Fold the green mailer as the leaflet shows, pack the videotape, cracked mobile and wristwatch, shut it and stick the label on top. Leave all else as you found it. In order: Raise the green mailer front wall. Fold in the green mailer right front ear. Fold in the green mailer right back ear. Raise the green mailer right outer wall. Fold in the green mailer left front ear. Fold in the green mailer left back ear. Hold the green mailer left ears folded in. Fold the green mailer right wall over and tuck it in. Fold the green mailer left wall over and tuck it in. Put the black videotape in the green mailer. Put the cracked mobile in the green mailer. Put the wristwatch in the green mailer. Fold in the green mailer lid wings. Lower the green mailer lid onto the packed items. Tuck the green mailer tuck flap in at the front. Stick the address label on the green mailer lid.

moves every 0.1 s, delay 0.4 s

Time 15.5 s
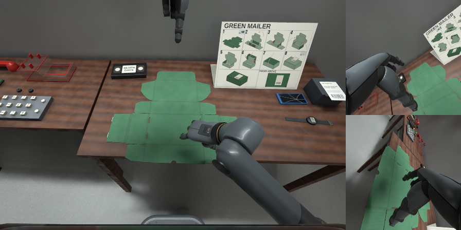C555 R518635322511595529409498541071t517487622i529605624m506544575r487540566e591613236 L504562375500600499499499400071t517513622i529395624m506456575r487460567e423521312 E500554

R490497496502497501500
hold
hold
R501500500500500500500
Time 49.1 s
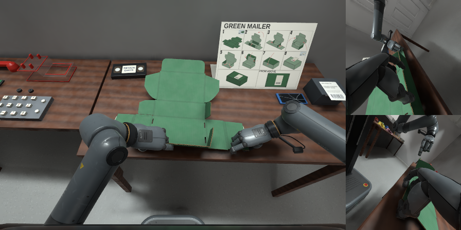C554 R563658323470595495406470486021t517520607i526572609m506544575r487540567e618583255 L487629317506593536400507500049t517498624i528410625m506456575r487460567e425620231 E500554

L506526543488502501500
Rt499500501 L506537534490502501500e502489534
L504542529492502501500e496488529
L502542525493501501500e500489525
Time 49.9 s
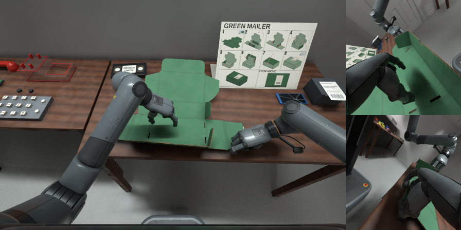C554 R563658323470595495406470486021t517521608i526572609m506544575r487540567e618583255 L492641348503600505400502506049t517498624i528410625m506456575r487460567e431615273 E500554

R493475505500503498500e507485500 L500512500
R489470509501505497500t500500499e508482501 Lt499498500
R483467514500507496500e507482502 L499510499499500500500i500500499
R477465517500509496500e505484505
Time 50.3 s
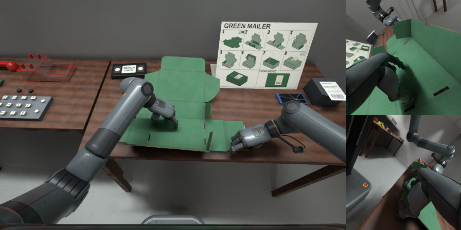C555 R563657323471595495405470487021t517520608i526572609m506544575r487540567e619582255 L493654353502600500400502507049t517498624i528410625m506456575r487460567e432613278 E500554

R470464518500510496500e503486509 Lt499497501
R464465518500510496500e500490514 L498510499
R458470516500508496500t499501500e497495519 Lt499496501
R452476513500505496500 Li500500501
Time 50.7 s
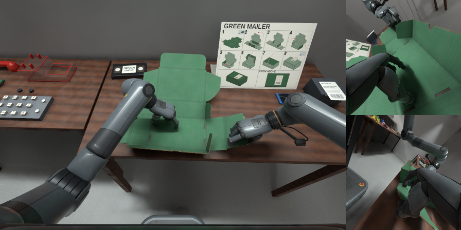C554 R558644327475597498403475494022t518520608i526572609m506544575r487540567e622575256 L493655354502600500400502507050t517500623i528410625m506456575r487460567e433613279 E500554

R448484510499503496500 Lt499496500
R446492508499501496500 Lt499495500
R449502506500500496500
R455508505500500496500
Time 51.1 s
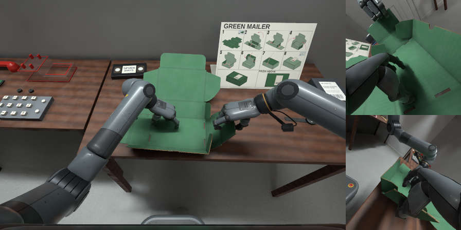C554 R544630334481598501402481507022t517520607i526572609m506544575r487540567e622571262 L493655354501600500400501506051t517500624i528410624m506456575r487460567e433613279 E500554

R464510505500500497500
R473508504500500498500
R489497502 Lt499495501
R505484501500500501500t500498500i500503500 Li500501500
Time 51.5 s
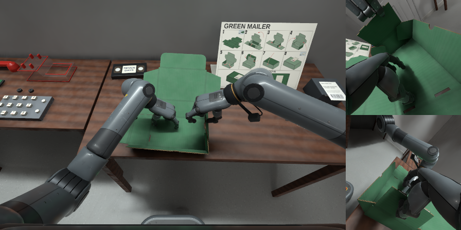C554 R522626337488599500401488509021t517520608i526572609m506544575r487540567e615577276 L493655353502600500400501507050t517499623i528409625m506456575r487460567e433613279 E500554

R519474501501501501500t501492503i501508503
R528471502502501500500t501484511i501513511
R536478505505502498500t501479515i501512515
R540489508507502495500t501486511 Lt499494500i500501500
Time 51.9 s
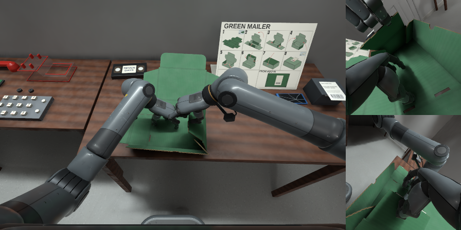C554 R510628338492600500401492509021t517520608i526572609m506544575r487540567e608581283 L493655353502600500400501507050t517499623i528409625m506456575r487460567e433613279 E500554

R535495509507502494500t500497504i500504504
R526497507505502495500 Li500502500
R514499504503501497500t499503500
hold
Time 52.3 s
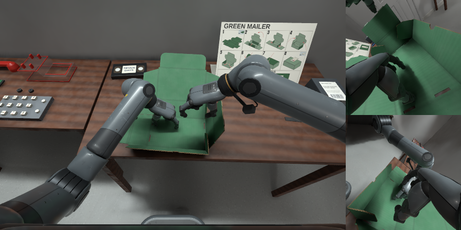C554 R522616339492600505401491511044t517504619i527586621m506544575r487540567e615573277 L493655353501600500400501506050t517499624i528409625m506456575r487460567e433613279 E500554

Lt499493501i500502501
hold
R499503502
R494510503501500500500
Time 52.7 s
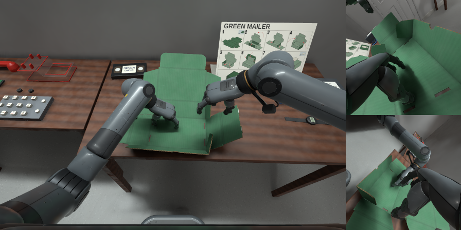C554 R533614341499599514401497513049t517501623i527590625m506544575r487540567e620567271 L493655353501600500400501506050t517499623i528409625m506456575r487460567e433613279 E500554

R487519504502500500500 L499509499i500503500
R479530504503500500500 L498501497499499497500
R474538504504500500500 L497491495499498493500t499493500
R475545503504500500500 L495477492500498490500i500499500
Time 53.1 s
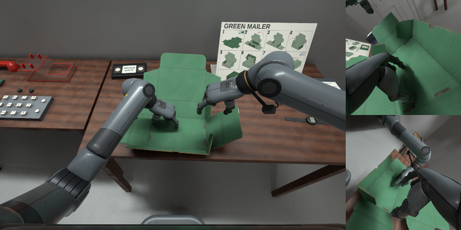C554 R533615341499599514401497513049t517502623i528590625m506544575r487540567e620567271 L493655353501600500400501506050t517498624i528409625m506456575r487460567e433613279 E500554

R479548501503500500500 L491466489500497488500t500502500
R484548500 L484464483500496487500t501505500
R488545501 L478466479500496486500t501505500
R492538501 L474468476500496486500e491508468
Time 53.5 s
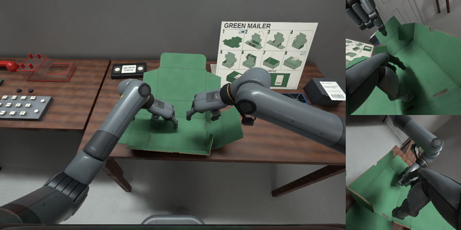C555 R524629342499598518401497513049t517502623i528590625m506544575r487540567e615576273 L492652351508600499400508504042t516493624i527412625m506456575r487460567e432614276 E500554

R495528501 L473471474500497487500t500502500e494508466
R498522500 L474480467500497488500
R499517499 L475491462500497489500
R500512499 L478500461500498490500
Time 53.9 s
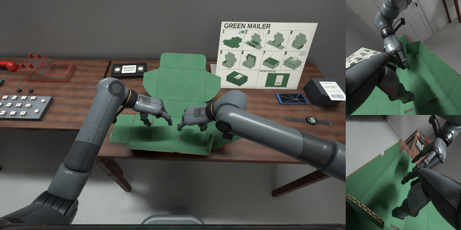C555 R517649343499598520401497512049t517502623i528590625m506544575r487540567e608588275 L485636344527596501404527499047t517496624i527410625m506456575r487460567e427617266 E500554

Rt501503501 L481505464499499492500
Rt501504501 L485506472499499494500
L489507480499499496500
Rt501505501i500502501 L495514490499500498500e505500485
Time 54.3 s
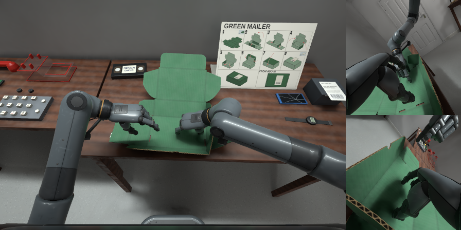C554 R516655344499598521401496513051t516499623i527589625m506544575r487540567e605592275 L475628330543590504410543495049t517498624i527410625m506456575r487460567e425620250 E500554

Rt502506501 L499522499
Rt502506501i500503500 L501530508
Rt501504501i500501500 L500531515
R502512500t501507501i500496500m500500499r500500499 L502512524
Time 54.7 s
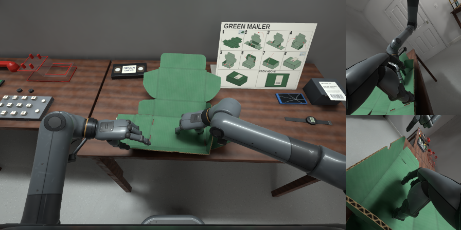C554 R516655344499598521401497513051t516499623i527589625m506544575r487540567e605592275 L469631319550586505414550493049t517498624i527410625m506456575r487460567e424620234 E500554

Rt501511501i499491500m500500497r500500497 L506490532500500500500
Rt501514501i499489500 L516482533
Rm500500497r500500497 L527484527
Rm500500497r500500497 L536492518498499501500
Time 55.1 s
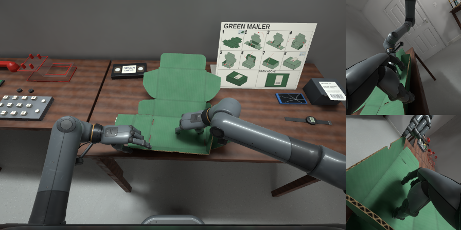C554 R516655344499598521401496513050t516500624i527589625m506544575r487540567e605592275 L469642322550586504414551493049t517498624i527410625m506456575r487460567e426620234 E500554

Rt502512501i499491500m500500497r500500497 L541500508496498503500t500497500e503500510
Rm500500497r500500497 L540509498493495506500t500496500e502500501
Rt502509500i499493500m500500497r500500497 L536514491490494507500
Rt503507500i500495500m500500497 L527515487490494506500t501496500
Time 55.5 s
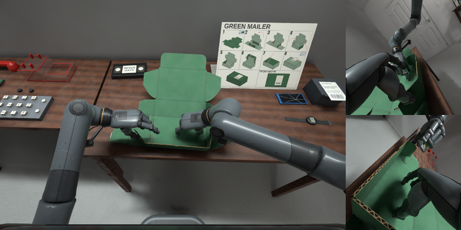C554 R516655344499598521401496513049t515500624i527588625m506544571r487540563e605592275 L478636334550586504414550493051t517501624i527410625m506456575r487460567e427621247 E500554

Rt503505500i500496500m500500497r500501498 L516513488492495505500
Rt502504500i500498500m500501498 L503504496498499501500
Rt502502500i500499500m500501500r500502500 L493493506503502497500
Rm500500502r500501502 L483486512507504495500t501500500
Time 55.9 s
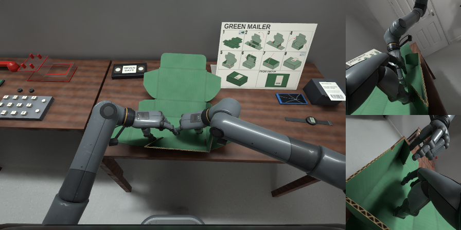C554 R516655344499598521401496513045t515503624i527586625m506544567r487540559e605593275 L494639332543590496411541482049t516498623i527410625m506456575r487460567e429621249 E500554

Rt502501501i500500501m500499504r500500503 L476485514510505493500t501501500
Rm500499504r500499504 L470489516511505492500
Rt502500500i500501500m500500503 L466494519512504493500t500502500
Rm500500503r500499503 L470500524511501494500
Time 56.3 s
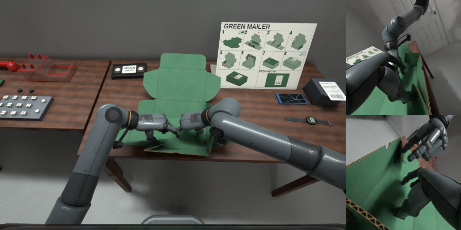C554 R516655344499598521401496512046t515504623i527588625m506545566r487542558e605592275 L494639331542590496411541481046t517496623i527410625m506456575r487460567e430622248 E500554

Rt502499500 L475505526510499495500
Ri500502500m500500502 L481506523508499497500
Rr500500501 L486504518506499498500e501499509
Rm500500501 L493503511e503500505
